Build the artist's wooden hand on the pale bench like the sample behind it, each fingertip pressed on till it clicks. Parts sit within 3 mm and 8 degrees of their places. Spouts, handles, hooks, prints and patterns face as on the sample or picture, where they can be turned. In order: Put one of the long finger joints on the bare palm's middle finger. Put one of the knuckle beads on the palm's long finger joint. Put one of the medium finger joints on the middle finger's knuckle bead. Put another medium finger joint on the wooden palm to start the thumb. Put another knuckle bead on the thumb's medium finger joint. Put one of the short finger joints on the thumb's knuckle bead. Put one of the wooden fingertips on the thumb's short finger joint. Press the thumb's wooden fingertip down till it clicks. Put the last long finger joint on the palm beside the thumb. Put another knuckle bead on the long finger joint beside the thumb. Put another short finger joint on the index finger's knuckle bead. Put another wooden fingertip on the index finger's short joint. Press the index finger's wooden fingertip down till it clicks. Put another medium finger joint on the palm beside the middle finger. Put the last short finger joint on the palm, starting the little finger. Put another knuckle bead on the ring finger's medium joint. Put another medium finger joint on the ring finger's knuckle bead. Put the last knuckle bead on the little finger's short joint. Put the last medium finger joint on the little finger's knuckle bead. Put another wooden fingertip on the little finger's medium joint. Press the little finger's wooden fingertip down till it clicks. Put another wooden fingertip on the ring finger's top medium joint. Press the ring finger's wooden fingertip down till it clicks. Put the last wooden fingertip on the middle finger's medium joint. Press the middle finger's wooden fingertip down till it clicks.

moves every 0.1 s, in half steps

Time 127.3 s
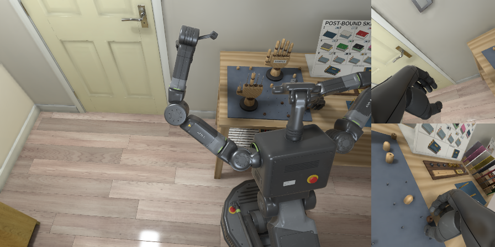C555 R653778461500600500586500552029t515525625i521569625m504569625r487570622l472572609e707714448 L499704482500600500516500401029t515475624i521431625m504431625r488430622l472428609e484715412

Rt501509500i501496501m499496501
Rt501509500m499496501
Rt501506500i500496500m499496501
Ri500496500m500496501
Ri500496500m500496500
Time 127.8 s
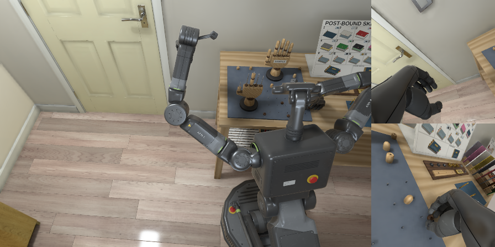C555 R653778461500600500586500551012t516536625i522563626m503563627r487570622l472572609e707714448 L499704482500600500516500401029t515475624i521431625m504431625r488430622l472428609e484715412

Ri500496500m501495499
Rm501494499
Rt499502499i499496500m501494499
Rm500494499
Rt498503499i499496500m500494498
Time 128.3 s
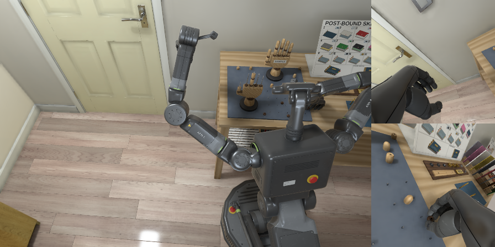C555 R653778461500600500586500551009t516534625i521559627m504558627r487570622l472572609e707714448 L499704482500600500516500401029t515475624i521431625m504431625r488430622l472428609e484715412

Rt498506498i499494498
Rt498508498
Rt499510497i499496499
hold
hold
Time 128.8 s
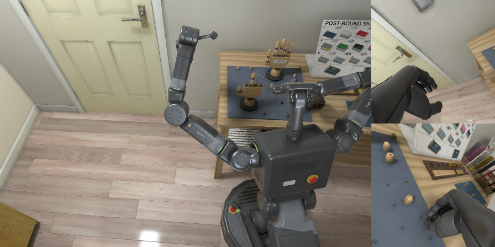C555 R653778461500600500586500551008t514535625i520558627m504557627r487570622l472572609e707714448 L499704482500600500516500401029t515475624i521431625m504431625r488430622l472428609e484715412

hold
R502490499
R500478500
R496460500
R488446503500496500500e492474488
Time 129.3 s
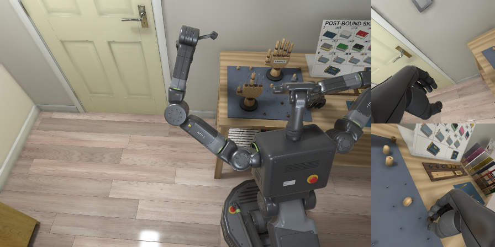C555 R653774462500600500586500551008t514535625i520558627m504557627r487570622l472572609e707712447 L499704482500600500516500401029t515475624i521431625m504431625r488430622l472428609e484715412

R466432514500492500500e475464495
R445428526500488500500e456460505
R425434534500484500500e438464518
R414442541500480500500e430468524
R410452541500478500500e425472524
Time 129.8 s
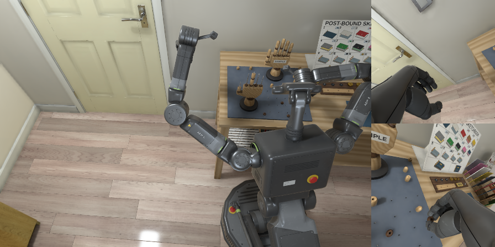C555 R638757469501600500579500561008t514535625i520558627m504557627r487570622l472572609e695703448 L498704482500600500516500401029t515475624i521431625m504431625r488430622l472428609e484715412

R407458541501478502500
R407464541501478502500
R404466543501478502500
R403466541501476502500
R402466539501476502500e419490511
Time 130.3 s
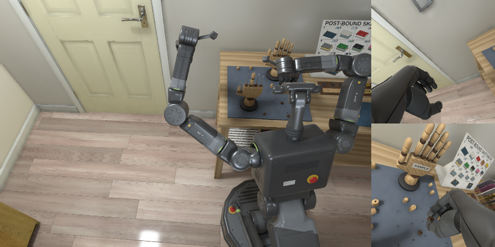C555 R613748480500600499566500575008t514535625i520558627m504557627r487570622l472572609e675699454 L498704482500600500516500401029t515475624i521431625m504431625r488430622l472428609e484715412

R402466537501476502500
R405466533503476501500
R401466528503474501500
R398466523501472502500
R399468513501470502500
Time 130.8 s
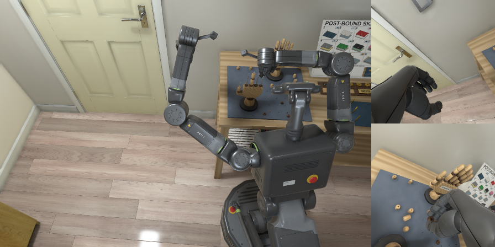C555 R587740489501600499547500588008t514535625i520558627m504557627r487570622l472572609e653698455 L498704482500600500516500401029t515475624i521431625m504431625r488430622l472428609e484715412

R401468504501468502500
R408468490501466502500
R418468479501462502500
R437472469502462503500
R456476462502462503500
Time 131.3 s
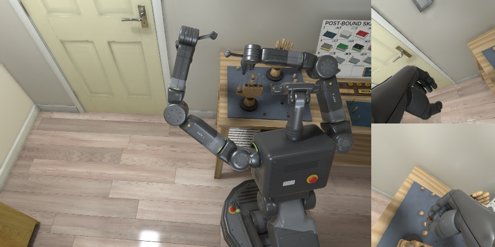C555 R564732486501600500518500598008t514535625i520558627m504557627r487570622l472572609e638698452 L498704482500600500516500401029t515475624i521431625m504431625r488430622l472428609e484715412

R474478455501462502500
R485480450500462500500
R494488454500466500500
R499496458500472500500
R502504470498480501500e517498504
